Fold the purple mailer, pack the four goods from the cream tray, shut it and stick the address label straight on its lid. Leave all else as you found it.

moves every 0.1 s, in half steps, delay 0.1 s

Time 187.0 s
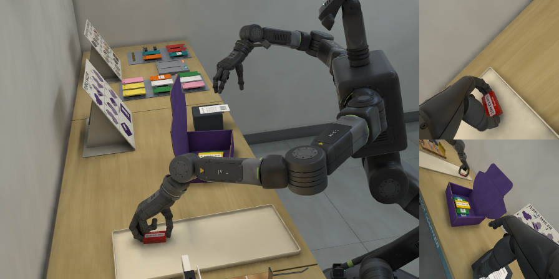C523 R504666765487598489426483435096t515488623i523604625m506606625r490540566l478539560e595644817 L445703587500600500600500502055t515487625i524417625m506417625r491460562l479460556e544652561

L510446507500504500500r500500497l500500498
L522448519500508500500
L536450537500512500500r499500497l500500498
L550452553500512500500
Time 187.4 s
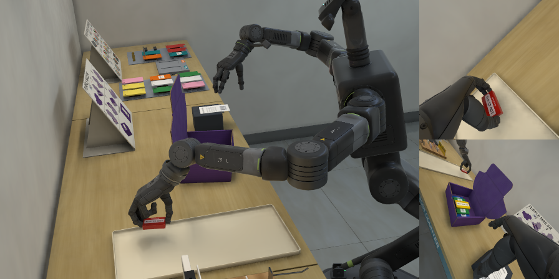C523 R504666765487598489426482436096t515488623i523604625m506606625r490540566l478539560e595644817 L448694590500600500600500498055t515487625i524417625m507417625r491460559l479460554e546649559

L561452567500512500500t500482497r500499498l500499498
L571454578500512500500
L574460586500514500500
L572466590501514498500r499499499l500499499e506482496
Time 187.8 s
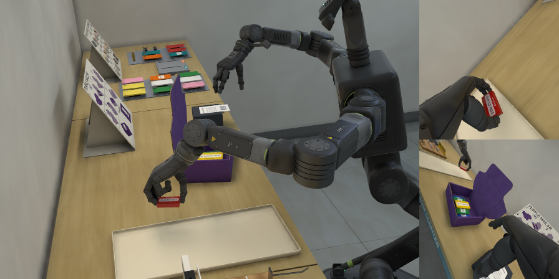C523 R504666765487598489426482436096t515488623i523604625m506606625r490540566l478539560e595644817 L462684606499600499599501488055t514487624i524418625m507417625r491459557l479460552e549647556

L567474592501512498500e493484506
L559482590501512498500
L551490588t502482498r500498499l500499500
L541492586
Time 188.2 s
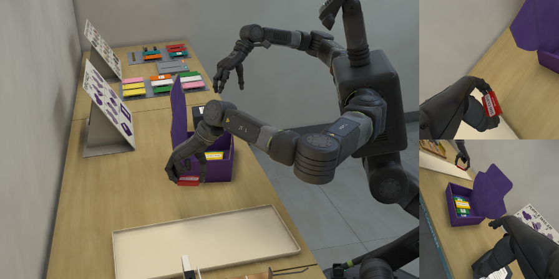C523 R504666765487598489426482436096t515488623i523604625m506606625r490540566l478539560e595644817 L472681621500600499598500481055t514487624i524418625m507417625r490459556l478459551e547645558

L534496587500498500500
L528498591500496500500
L523498595500496500500e442490552
L521498596501496498500e440484560
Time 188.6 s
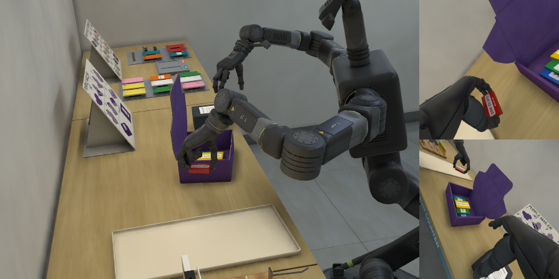C523 R504666765487598489426482436096t515488623i523604625m506606625r490540566l478539560e595644817 L479681641500600499598500483055t515487624i524418625m507417625r490457556l478458551e537644566

L518498593500496500500
L515498594500494500500
L513500593
L512500592500496500500
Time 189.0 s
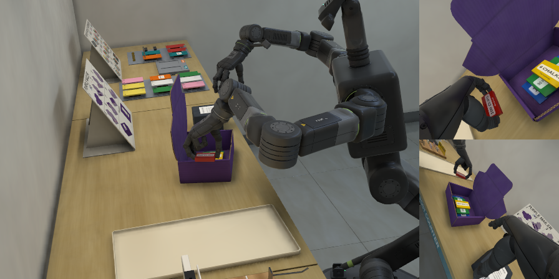C523 R504666765487598489426482436096t515488623i523604625m506606625r490540566l478539560e595644817 L482681658500600499599500486055t515487624i524418625m507417625r490457556l478458551e526642580

L510502591502496501500e455490585
L507502592502494501500
L507502592
L506504594500496500500
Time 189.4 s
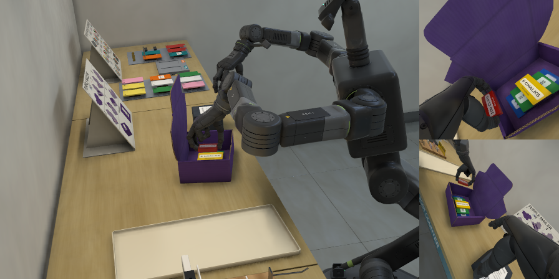C523 R504666765487598489426482436096t515488623i523604625m506606625r490540566l478539560e595644817 L483681677500600500599500489055t515487624i524418625m507417625r490457556l478458551e517641598

L503504588500496500500
L501504582500494500500e482492589
L500504569
L499500548
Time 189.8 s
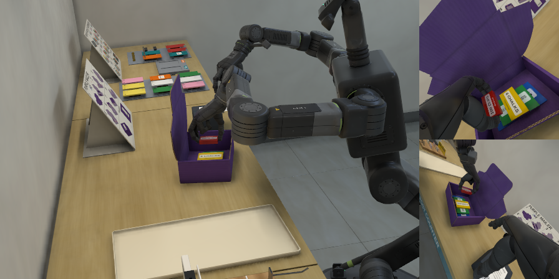C523 R504666765487598488426482436096t515488623i523604625m506606625r490540566l478539560e595644817 L483683694501600499600499492055t515487624i524418625m507417625r490457556l478458551e514640615

L501500527
hold
L502498501502498501500
hold
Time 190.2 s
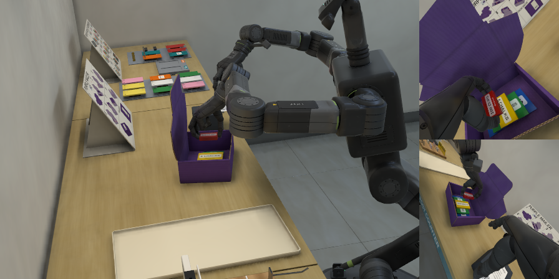C523 R504666765487598488426482436096t515488623i523604625m506606625r490540566l478539560e595644817 L483683700501600499600499493055t515487624i524418625m507417625r490457556l478458551e513640618

hold
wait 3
L501498498
hold
L501520498
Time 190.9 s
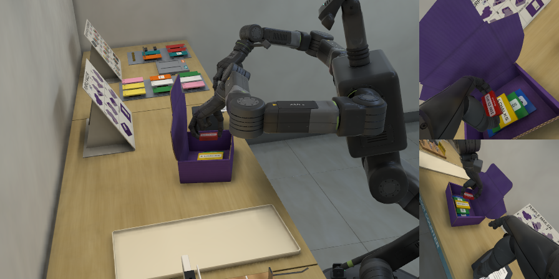C523 R504666765487598488426482436096t515488623i523604625m506606625r490540566l478539560e595644817 L483683700500600500600500493055t515487624i524418625m507417625r490457556l478458551e513640619

L501552498
L501570498
L501564498
L503546499
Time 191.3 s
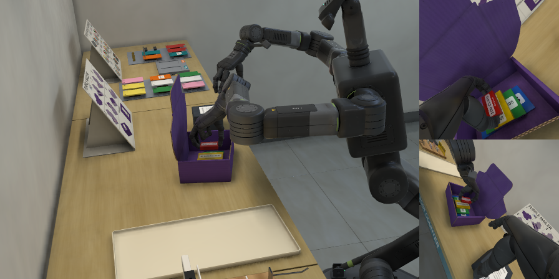C523 R504666765487598488426482436096t515488623i523604625m506606625r490540566l478539560e595644817 L483695700501600500600499493055t515487624i524418625m507417625r490457556l478458551e513647619

L504528497
L504514497
hold
L501498498
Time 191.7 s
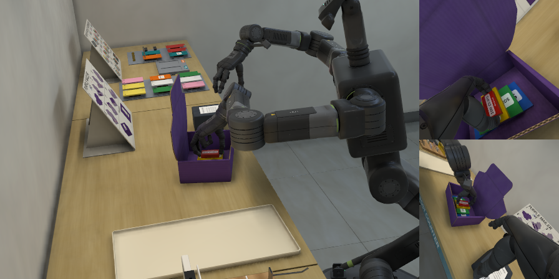C523 R504666765487598488426482436096t515488623i523604625m506606625r490540566l478539560e595644817 L483699700500600500600500493055t515487624i524418625m507417625r490457556l478458551e513649618

Le499492502
hold
hold
hold
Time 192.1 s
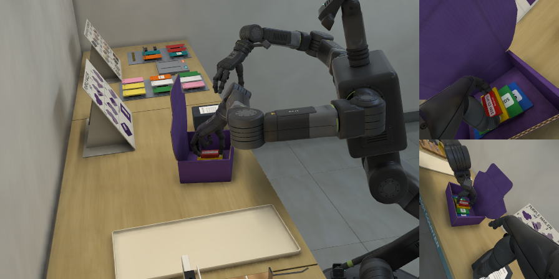C523 R504666765487598488426482436096t515488623i523604625m506606625r490540566l478539560e595644817 L483699700500600500600500493055t515487624i524418625m507417625r490457556l478458551e513648618

hold
hold
hold
L502496496
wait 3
Li498509499m500507499
L501498498t501492500i499504500m500504500
Lt500501500i501500500m499500500
Li501499500m500499500
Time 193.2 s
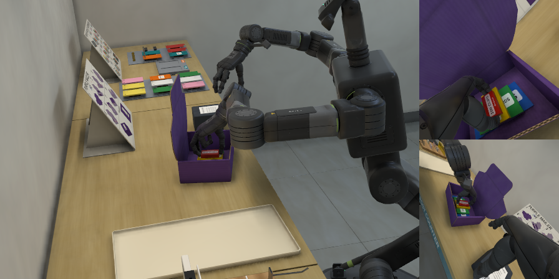C523 R504666765487598488426482436096t515488623i523604625m506606625r490540566l478539560e595644817 L483699700500600500600500493056t515488625i523417625m507417625r490457556l478458551e513648618

Lt500501500i500498500m500498500
Lt500501500i500498500m500498500
Lt500503500i500497500m500497500
Lt500505500i500496500m500496500r500501502l500500502
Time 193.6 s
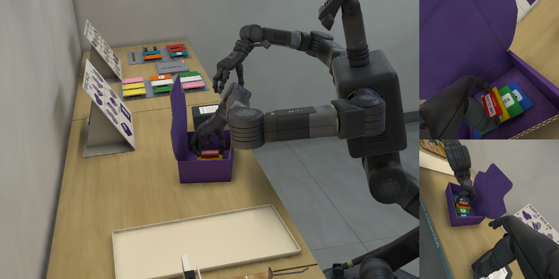C523 R504666765487598488426482436096t515488623i523604625m506606625r490540566l478539560e595644817 L483699700500600500600500493060t515490624i524415625m506415625r490457556l478458551e513648618

Li500497500m500497500r500502506l501502505
Lm500499500r500501505l501503505
Lr500501503l501502505
L503482499r500502503l500500503
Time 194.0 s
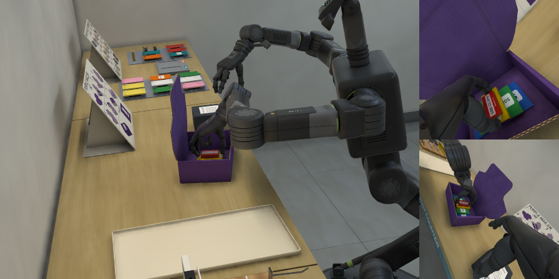C523 R504666765487598488426482436096t515488623i523604625m506606625r490540566l478539560e595644817 L483699700500600500600500493068t515495625i524412625m506412625r490459561l479460556e513648618

L503456499r500502503l500500502
L505428485500506500500r500501503l500500502
L509414462500512500500
L512412437500518500500r500499501e514456429
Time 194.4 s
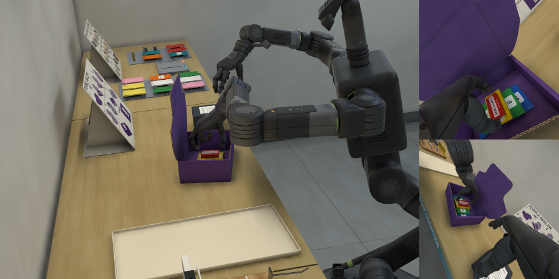C523 R504666765487598488426482436096t515488623i523604625m506606625r490540566l478539560e595644817 L483690698500600500600500491068t515495625i524412625m506412625r490461564l478461559e513643615

L515420423500526500500r500499501e522460413
L514434414500532500500r500499501
L515444408500536500500
L513456407500534500500
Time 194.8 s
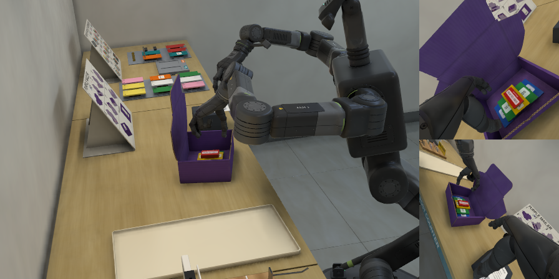C523 R504666765487598488426482436096t515488623i523604625m506606625r490540566l478539560e595644817 L486674681500600499595500470068t515495624i524412625m506412625r490460566l478460559e519638595

L512466410500532500500
L509478429500526500500
L506486450500518500500
L504492473501510498500
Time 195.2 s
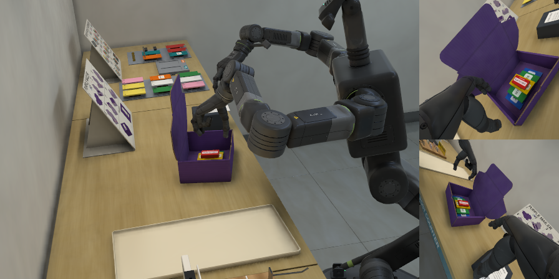C523 R504666765487598488426482436096t515488623i523604625m506606625r490540566l478539560e595644817 L488669667499600500588501453068t515495625i524412625m506412625r490460566l478460559e527639580

hold
hold
hold
hold
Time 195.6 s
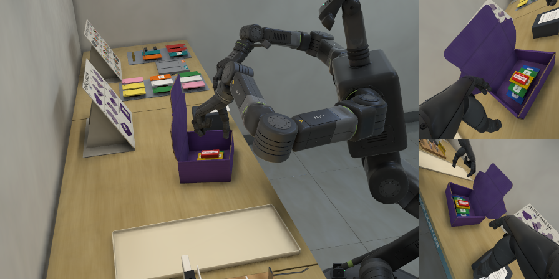C523 R504666765487598488426482436096t515488623i523604625m506606625r490540566l478539560e595644817 L488669665500600500587500451068t515495625i524412625m506412625r490460566l478460559e528639578

B493498503
B481493510
L507494499499500502500 B470489515
B469489516
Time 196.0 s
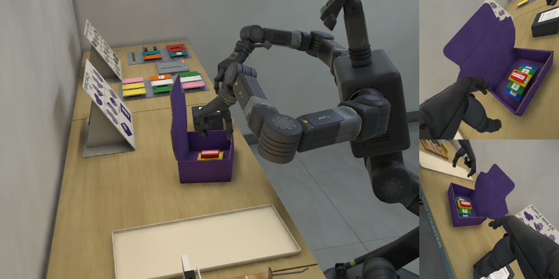C523 R510666764487598488428483433096t515488623i523604625m506606625r490540566l478539560e599644818 L497668663500600500589500454068t515495625i524412625m506412625r490460566l478460559e537639578

B478492510
L495504497
hold
hold
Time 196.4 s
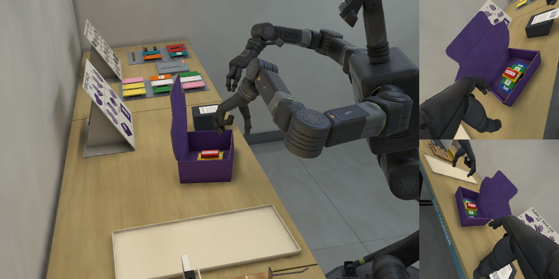C523 R512666764487598488428483433096t515488623i523604625m506606625r490540566l478539560e602644819 L501669663500600499589500455068t515495625i524412625m506412625r490460566l478460559e545639578

hold
hold
hold
hold
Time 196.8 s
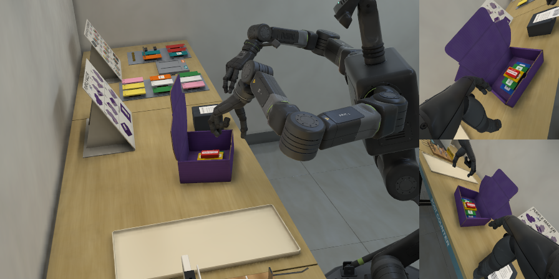C523 R513666764487598488428482432096t515488623i523604625m506606625r490540566l478539560e602644819 L502668663499600500589500455068t515495625i524412625m506412625r490460566l478460559e544639578

hold
hold
hold
hold
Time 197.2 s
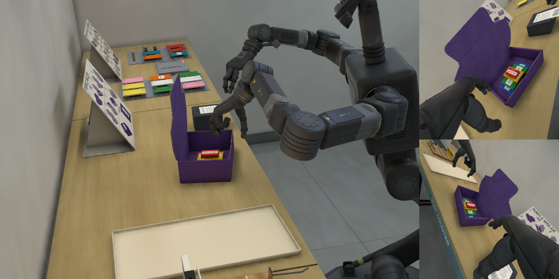C523 R513666764487598488428482432096t515488623i523604625m506606625r490540566l478539560e602644819 L501669663500600499589500455068t515495625i524412625m506412625r490460566l478460559e544639578

hold
hold
hold
R501498498
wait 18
R499478484497510507500 L490500489504498506500
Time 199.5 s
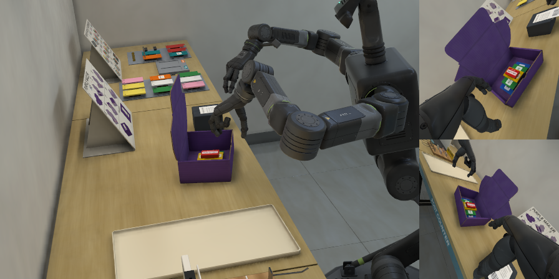C523 R513666764487598488428482432096t515488623i523604625m506606625r490540566l478539560e602644819 L501668663500600499589500455068t515495625i524412625m506412625r490460566l478460559e544639578

R495458469494522513500 L480502482507498512500
R492448456492528516500 L474502476508498515500
R490450451490528515500 L474502475510496516500
R487454447490528517500 L472504475510496516500
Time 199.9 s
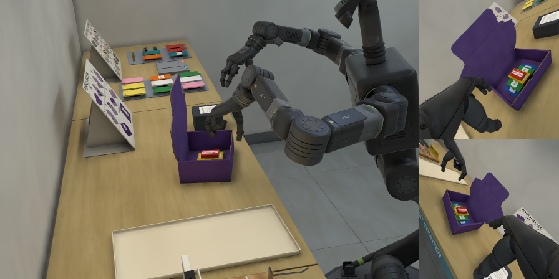C523 R511658756476596486420472446096t515488623i523604625m506606625r490540566l478539560e601643819 L496669660491599505590510457068t515495625i524412625m506412625r490460566l478460559e548642574

R484456446490528517500 L474504476510496516500
R483458443491528518500 L473502478508498515500
R485462439492528516500 L473502478508496515500
R484466437492528516500 L474504476508496515500
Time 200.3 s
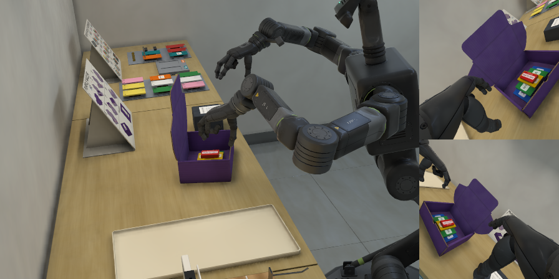C523 R506650746463592486416460464096t515488623i523604625m506606625r490540566l478539560e595640817 L490670656480598510589522460068t515495625i524412625m506412625r490460566l478460559e551646569

R481470433492528516500e433476473 L474504476510496516500
R481472424493526519500e423474466 L474502476510498516500
R480474411495524520500e405470448 L475502479510496516500
R479478399497524521500e390468430 L475504479508496515500
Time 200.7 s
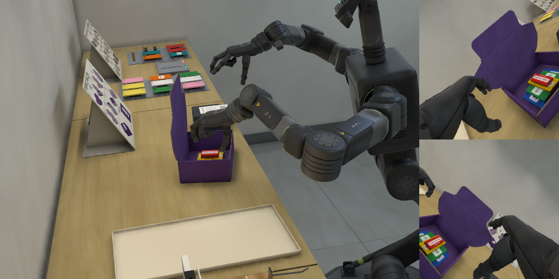C523 R501644728448585491417447483096t515488623i523604625m506606625r490540566l478539560e579636810 L483671651469593517587535465068t515495625i524412625m506412625r490460566l478460559e555650565

R477476390499524521500e381462410 L473502478507496517500
R476478389499524521500 L474504476509496518500
R470482395499524521500 L475504477510498516500
R463484414497524521500 L475502479510498516500
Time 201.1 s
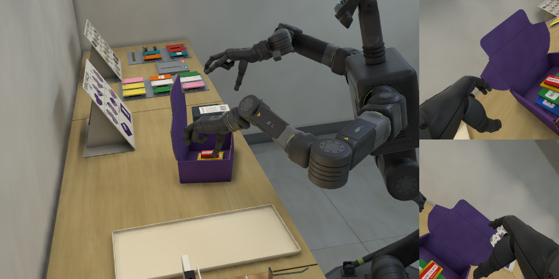C523 R496640710437578498423437496096t515488623i524604625m506606625r490540566l478539560e556629790 L478672647459589521583545468068t515495624i524412625m506412625r490460566l478460559e559653563

R454488434498522519500 L474502481508496515500
R439488464499516517500e462494435 L474504481508496515500
R425490486501508516500e480500464 L474502481508496515500
R413490505500504513500e488512483 L474502481510496516500
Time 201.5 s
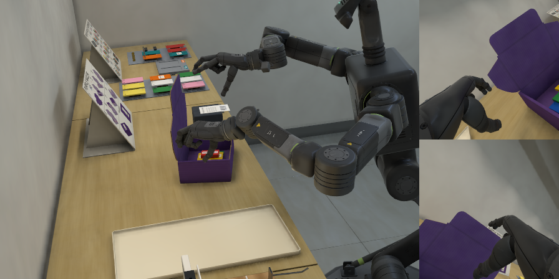C523 R483638700428570506431428505096t515488623i524604625m506606625r490540566l478539560e547628775 L472673643450583525579555473068t515495625i524412625m506412625r490460566l478460559e562656561

R410496512501500512500e491518491 L473502483510496516500
R419502512499500511500e492520494 L474504481508498515500
R433510510500498509500e491520491 L474504481508498515500
R450516507e491522491 L477502483508496515500
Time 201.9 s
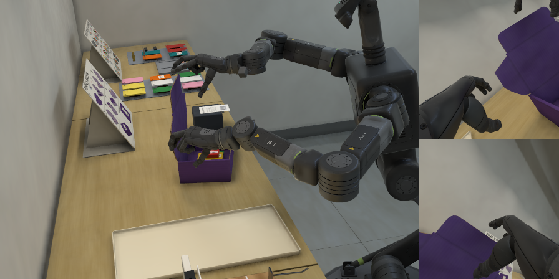C523 R467638702424565506436424505096t515488623i524604625m506606625r490540566l478539560e545631773 L465673639441576529573565478068t515495625i524412625m506412625r490460566l478460559e563660560

R463520507500500504500e494518495 L480502486507496512500
R478516505 L486500491505498509500
R488510503 L491498496504500506500
R494504504 L498498499
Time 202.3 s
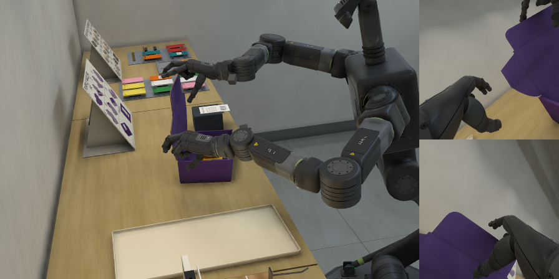C523 R460641702423563506437423505096t515488623i524604625m506606625r490540566l478539560e544633772 L462674637436570531569570482068t515495625i524412625m506412625r490460566l478460559e564664561

hold
L502498501499498502500
hold
hold
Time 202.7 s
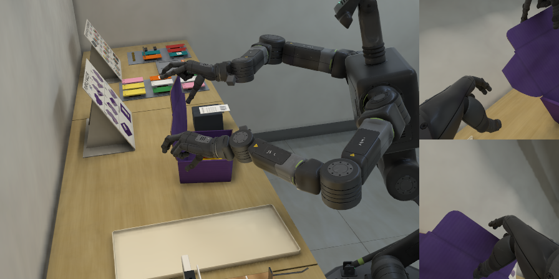C523 R460642702423563506437423505096t515488623i524604625m506606625r490540566l478539560e544634772 L461674636435570531568571483068t515495624i524412625m506412625r490460566l478460559e564665561

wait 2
R504496502
L502496505
R503494504
R503496504
hold
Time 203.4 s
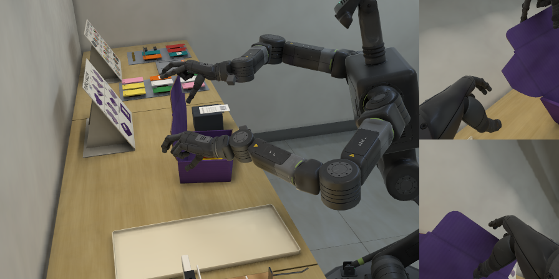C523 R460641703423563506437423505096t515488623i524604625m506606625r490540566l478539560e544634772 L461674637435570531568571483068t515495625i524412625m506412625r490460566l478460559e564665561

hold
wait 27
R503510504
R503522504
R503532504
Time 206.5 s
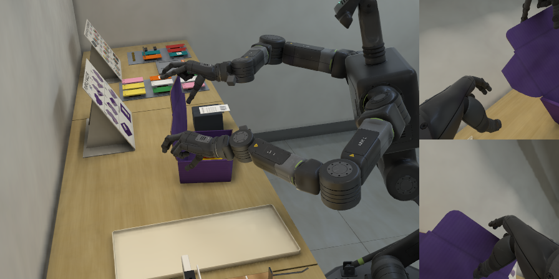C523 R460644703423563506437423505096t515488623i524604625m506606625r490540566l478539560e544635773 L461674637435570531568571483068t515495625i524412625m506412625r490460566l478460559e564665561

R503528504501498503500
R513522502500498504500
R523510502499500506500
R535510501499500511500e503508508
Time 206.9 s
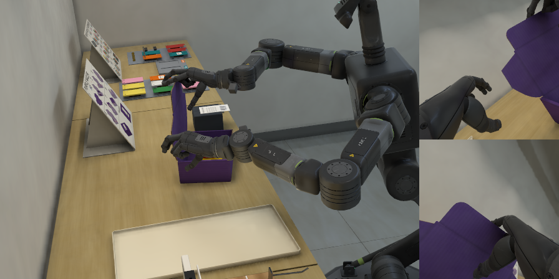C523 R462648703421561505439421504096t515488623i524606624m506606625r490540566l478539560e544639774 L461674637435570531568571483068t515495625i524412625m506412625r490460566l478460559e564665561

R538516500501500516500e502510505
R538528500503500526500
R536540499504502533500
R526550501502502537500
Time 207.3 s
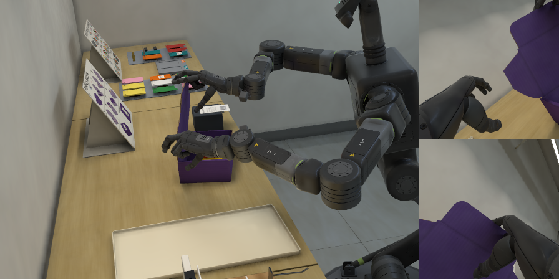C523 R470650702410543507457410504096t515488623i524613621m506606625r490540566l478539560e544643775 L462674637435570531568571483068t515495625i524412625m506412625r490460566l478460559e564665561

R515562501502500537500i500493503
R501572503503500530500i500489505e493554486
R489580504505500522500i499484507
R487564505505500518500i499484506
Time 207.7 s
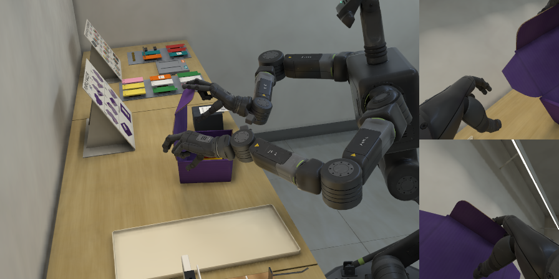C523 R470662702403524507476403502096t515488623i524606624m506606625r490540566l478539560e543653773 L461674637435570531568571483068t515495625i524412625m506412625r490460566l478460559e564665561

R494550504503500512500i499490503
R499540502502502510500
R499534502501502507500e496522485 L505494503
R496524503i500495502
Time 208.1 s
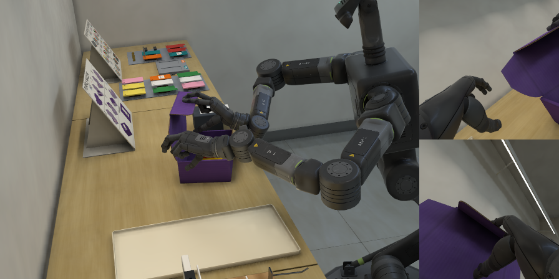C523 R470668702402517507483401501096t515488623i523606624m506608625r490540566l478539560e543659771 L462674637435570531568571483068t515495625i524412625m506412625r490460566l478460559e564665561

hold
hold
R501506503m500497501
Ri500491503
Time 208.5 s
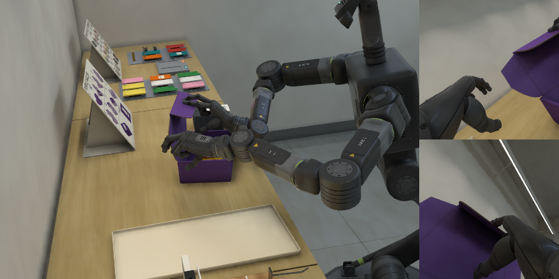C523 R470669702402517507483401501096t515488623i524607624m506609625r490540566l478539560e543659770 L462674637435570531568571483068t515495624i524412625m506412625r490460566l478460559e564665561

R504496502500500496500t500510501i500497501
R510480502499500488500t500516501i500498500m500498500 L502498505
R516462503499500484500t500515501
R518452504499500479500t500502501i500496501m500496500e505460518 L503496508
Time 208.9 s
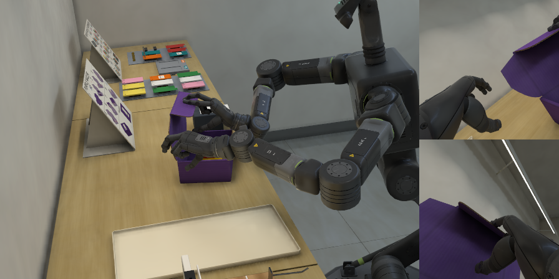C523 R471666702403522507478403502088t515502624i524604625m506606625r490540566l478539560e543657772 L461674637435570531568571483068t515495625i524412625m506412625r490460566l478460559e564665561

R516446503498500477500t500500502i500497501m500496501r500501498l501500498e504452515 L503496508
R513442502498500472500t500507501i500494501m500490501 L503498508
R511440501499500469500t500510500i500494500m500491500r500500497l501501498 L503498508
R511436501498500468500t500510499i500495500m500493500r500500498l500501498
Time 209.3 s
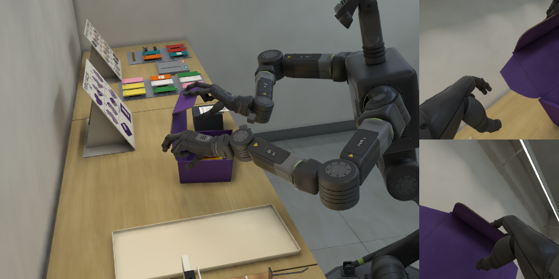C523 R474654702410543507458409503070t515509626i523592628m506596626r490540563l479539558e544647775 L462674639435570531568571483068t515495624i524412625m506412625r490460566l478460559e563665562

R511434501498500468500t500506499i500499499m500496500r500501498e506442505 L503496508
R511430501498500468500t500506499i500499498m500496500r500501498l500500498e506438501 L503498508
R513430500498500468500t500493499i501512497m500499500r500500504l500499503e508440502 L503498508
R516438503497498470500i501507497m500495500r500499504e510452502 L504498506
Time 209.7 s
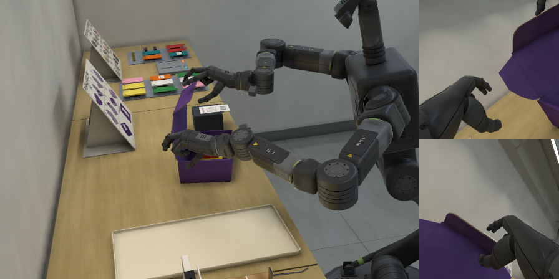C523 R476644702420559506441419504063t515513625i523591627m506593626r490541562l479539556e546636776 L462674640435570531568571483068t515495625i524412625m506412625r490460566l478460559e562666562

R524444520496494476500i500500498e520464523 L503498508
R532452544496490485500t500497500i500491499e536476550 L503498508
R541460573495488491500t500511500i500498501m500495499r500500499l500500499e554490577 L503498508
R545462597496488494500t501525498i499494501m500489498r500500497l501500497e575498598 L503494508
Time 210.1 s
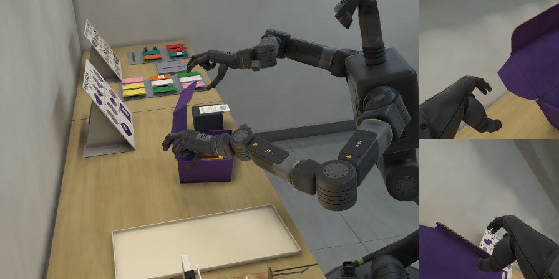C523 R481634709427569500431427502067t515507624i524590626m506588625r490540566l478539559e552631785 L462674641435570531568571483068t515495624i524412625m506412625r490460566l478460559e562666563

R540470607496486494500t500498500i500498500m501500500r500500501l501500500e589510602 L503498508
R530476609495486496500i500497499m500504501r500500501l500500501e597514595 L501496507
R514490600495486496500 L502500505
R498506592495488497500 L502498505
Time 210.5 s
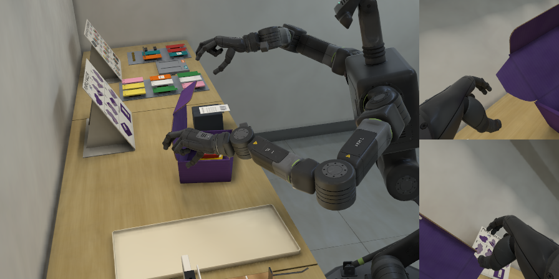C523 R487630732431571491429430497066t515507624i524588626m506588626r490540566l478539559e571633804 L462674642435570531568571483068t515495625i524412625m506412625r490460566l478460559e561666563

R485528583494490499500 L502498505
R477548582496490500500 L502498505
R475566577496490500500 L502498505
R474576569495490502500 L502498505
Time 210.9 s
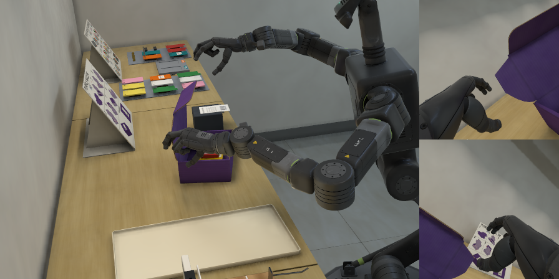C523 R483641747432571484429430495067t515506624i524588626m506588626r490540566l478539559e583642813 L462674643435570531568571483068t515495625i524412625m506412625r490460566l478460559e561667564

R474582554496492503500 L502498505
R475580539497494501500e522528510 L502498505e496492503
R474580523497496501500e505526503 L502498505e496492503
R472580513 Le496496503
